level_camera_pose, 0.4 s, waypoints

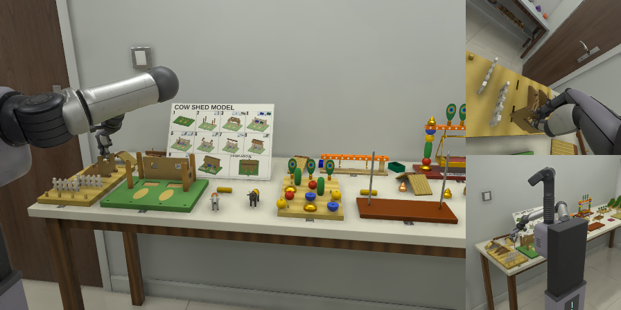R -450 398 1237, 0 100 -1, -68 0 73, 1, tips 12 30 105, 20 43 106, 5 44 105, -8 35 51. Base. Camera 1296, -1 32 95, 100 3 0
R387599559500600499432500573001t500500500i500500500m500500500r500500500 B500500500

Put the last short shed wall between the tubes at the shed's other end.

R403601557500600499405500533000t501508498i499498499m499497499
